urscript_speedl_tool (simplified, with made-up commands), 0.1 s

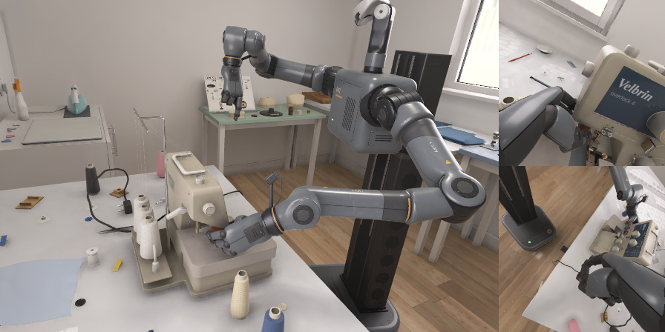R -58 238 1142, -28 83 49, 26 55 -79, 0, tips 35 77 95, 30 110 121, 6 40 65, -13 38 60. L -50 450 653, -58 52 63, 64 -18 75, 6, tips 17 -30 123, 25 -60 125, 6 -45 64, -14 -43 57. Base. Camera 1312, 2 38 92, 100 -6 0

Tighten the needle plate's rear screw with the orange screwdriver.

right: speedl(in_tool([0.000, 0.000, 0.000, 0.00, 0.00, 0.00]), a=5)
right: rq_move(255)
right: set_thumb([0.000, 0.000, 0.000])
right: set_index([0.000, 0.000, 0.000])
right: set_middle([0.000, 0.000, 0.000])
right: set_ring([0.000, 0.000, 0.000])
left: speedl(in_tool([-0.002, -0.013, -0.006, -0.48, -0.08, 0.28]), a=5)
left: rq_move(255)
left: set_thumb([0.000, 0.000, 0.000])
left: set_index([0.000, 0.000, 0.000])
left: set_middle([0.000, 0.000, 0.000])
left: set_ring([0.000, 0.000, 0.000])
set_base([0.000, 0.000, 0.00])
